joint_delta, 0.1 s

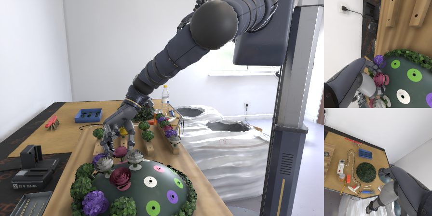R joints 68 77 -28 114 81 -98 30, 456 -393 603, 0 0 -100, 100 0 0, 96, tips 15 -12 123, 21 106 124, 4 106 125, -13 107 122, -28 104 102. L joints 38 73 -73 105 28 -74 50, 403 503 189, -36 49 -79, -93 -25 27, 36, tips 15 -19 124, 24 -70 125, 6 -70 125, -10 -42 56, -22 -42 51. Torso joints 838. Base. Camera 71 1004 471, 36 -90 -24, -93 -37 1

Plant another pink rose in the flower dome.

R500500500500500500500500 L501501501502501499499499t500501500i500499500m500499500r500501500l501501500
